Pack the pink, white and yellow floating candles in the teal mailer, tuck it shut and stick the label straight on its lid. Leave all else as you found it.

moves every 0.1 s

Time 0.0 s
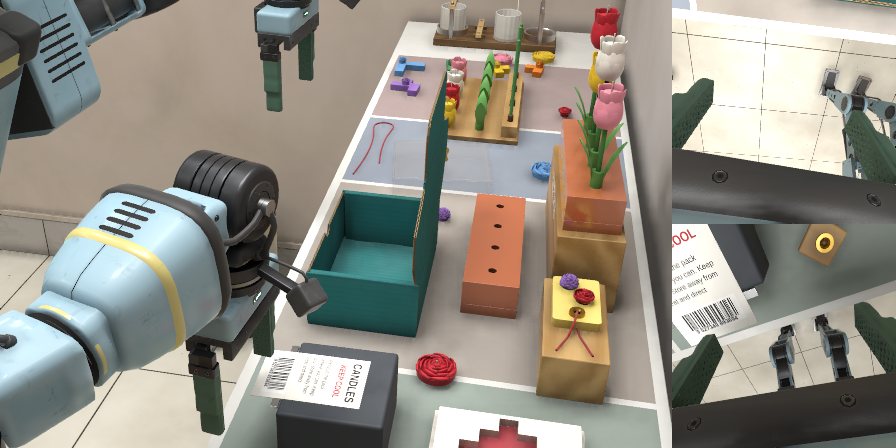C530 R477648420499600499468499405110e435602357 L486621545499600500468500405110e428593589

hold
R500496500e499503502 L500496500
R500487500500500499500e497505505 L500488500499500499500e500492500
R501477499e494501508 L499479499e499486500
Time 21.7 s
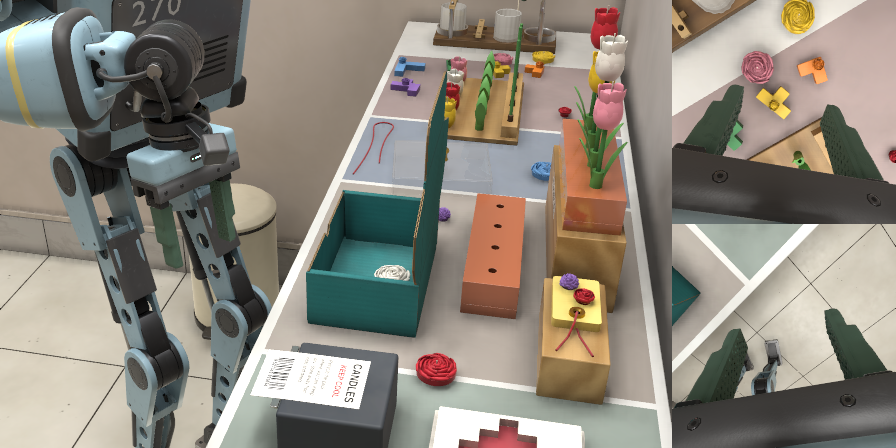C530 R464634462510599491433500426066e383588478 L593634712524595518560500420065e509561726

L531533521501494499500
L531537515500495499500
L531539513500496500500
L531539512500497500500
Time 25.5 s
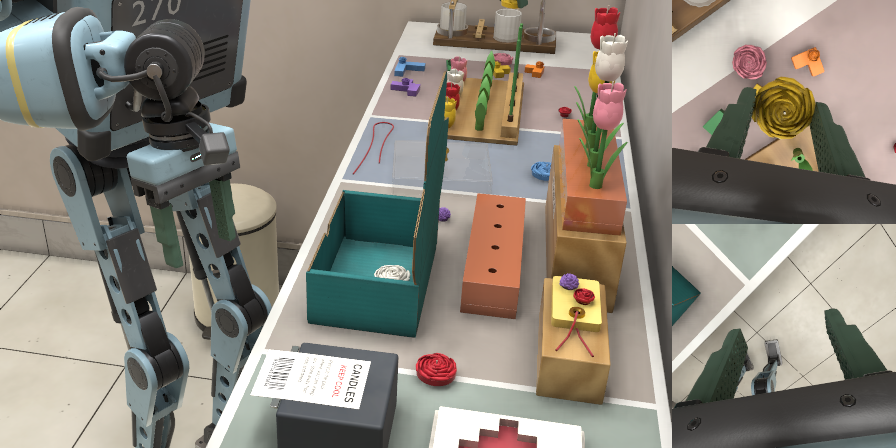C530 R464633463510599491433500426066e383588478 L590634704525596515553500415046e510562726

L469488446499513503500
L473495442499513503500
L475499440499513504500
L476499440499513504500e517513493
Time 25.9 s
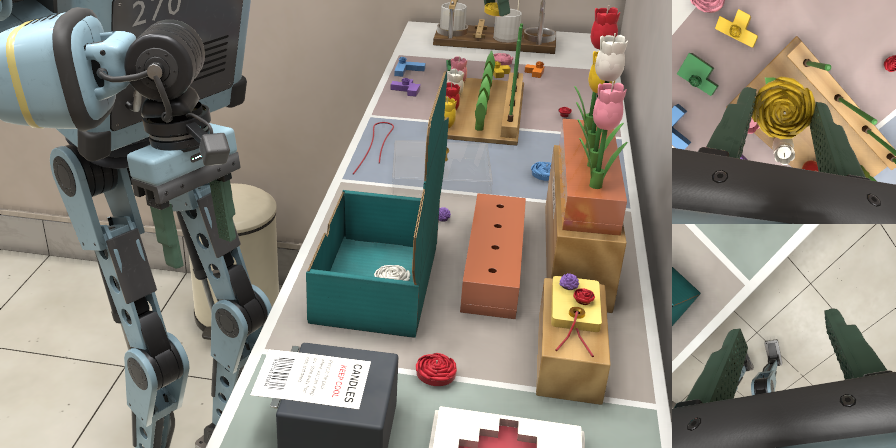C530 R464633462510599491433500426066e383588478 L579632679522597510536501407046e511561725

L476499440499513503500
L476499441499513503500
L476499441499512503500
L476499441498512503500
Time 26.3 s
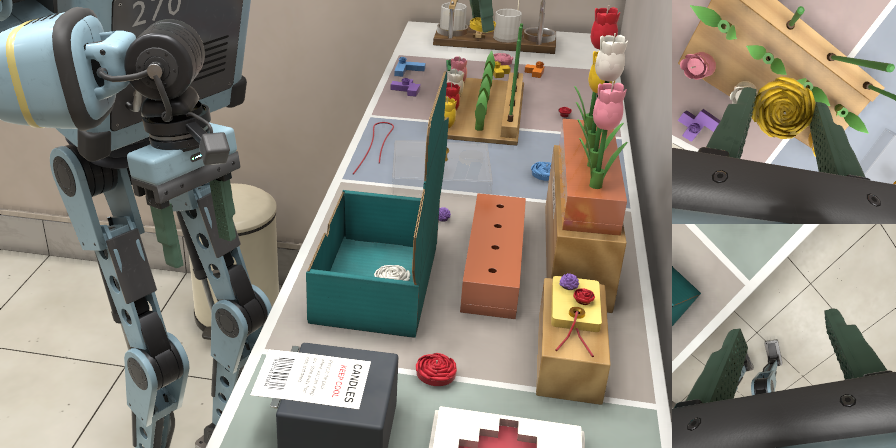C530 R464633462510599491433500426066e383588478 L569632653520598505518501402046e522569719

L476500441499511503500
L477501442499510502500
L477503442499509501500
L476503442499508501500
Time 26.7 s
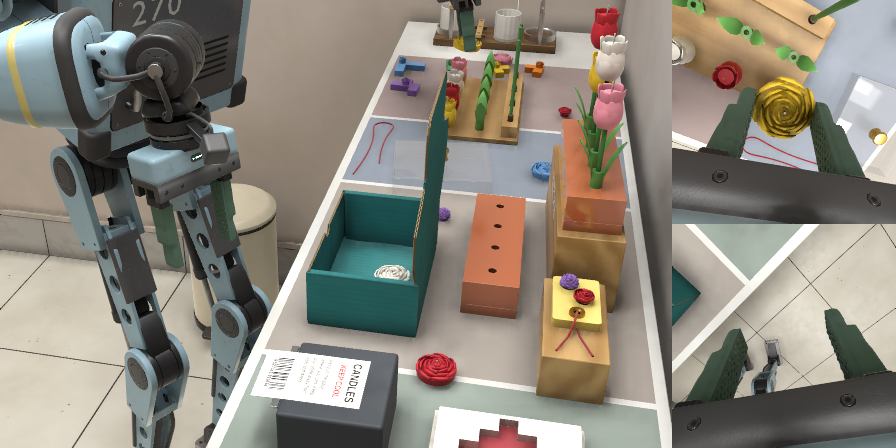C530 R464633462510599491433500426066e383588478 L559633627517599501503500400046e536582705

L476504441499506501500e530529447
L477505442500505501500
L477506442500504500500
L476508442499504499500
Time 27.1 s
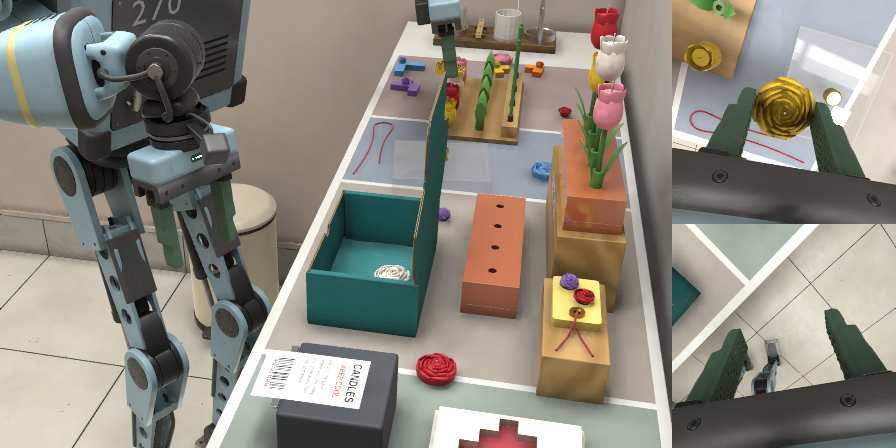C530 R464634462510599491433500426066e383588478 L549635602516599500496500400046e548594680

L476507442499503499500e512511437
L475508442499503500500e509502438
L476507442499503500500e504496438
L476507443500504500500e498498439
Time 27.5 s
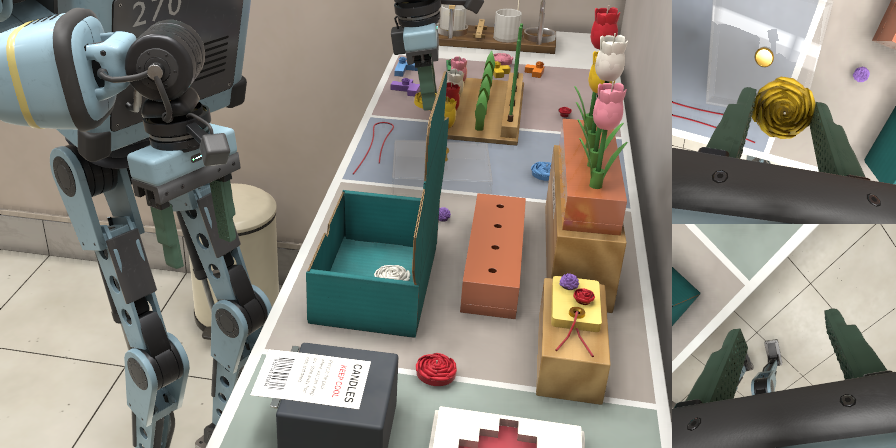C530 R464633462510599491433500426066e383588478 L539639576517598498491500400046e552597652

L476506442500504499500e492502439
L476509442499503499500e487505440
L476508442499503500500
L476507442499503500500
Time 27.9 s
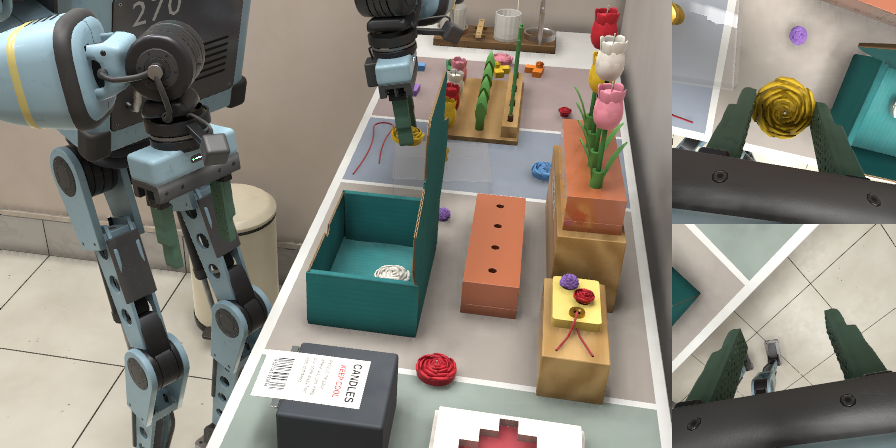C530 R464634462510599491433500426066e383588478 L528642551518598498486500401046e546598626

L476507443499503499500
L476507443499503499500
L477507445499504500500e468495452
L479507449
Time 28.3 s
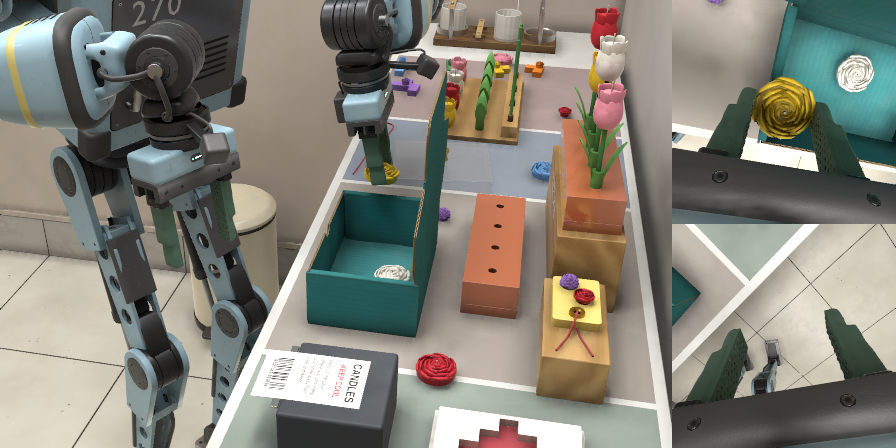C530 R464633462510599491433500426066e383588478 L518645527519598497482500402046e534598603

L485505462499502500500
L491504477
L497502489499501500500
hold
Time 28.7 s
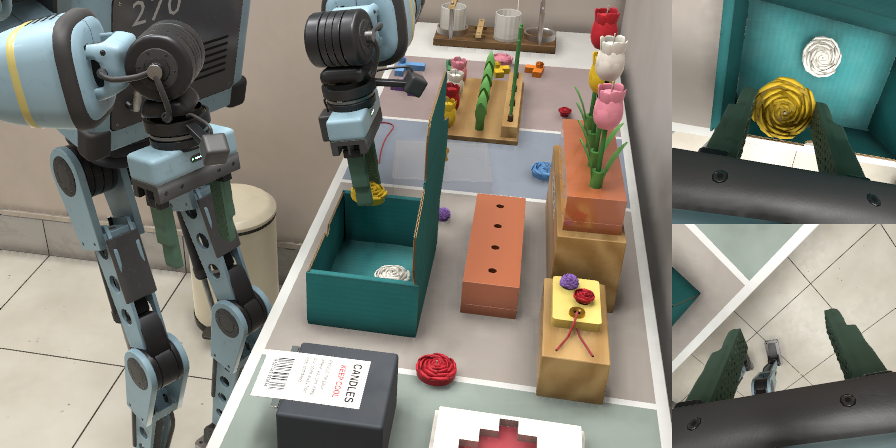C530 R464634462510599491433500426066e383588478 L515647517519598496480499402046e525596594

hold
hold
L502508500
L503518499501499500500
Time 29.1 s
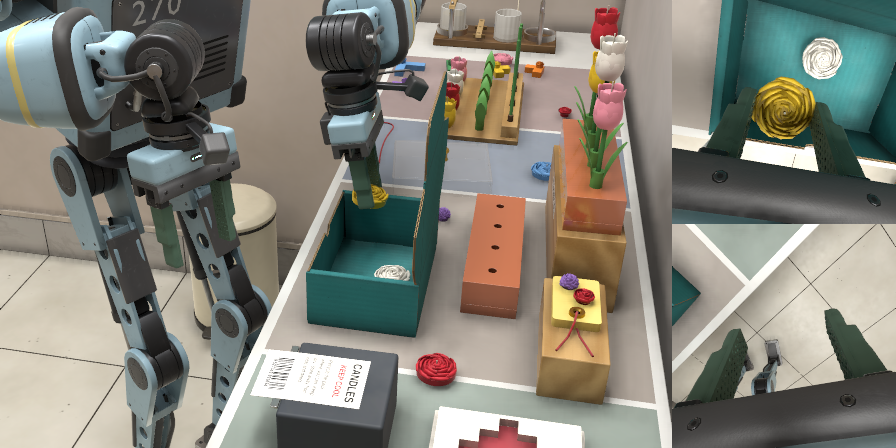C530 R464633462510599491433500426066e383588478 L516649518519598496480500402046e525597594

L503532499
L502540499
L501541499499500500500
L500536499e494514501
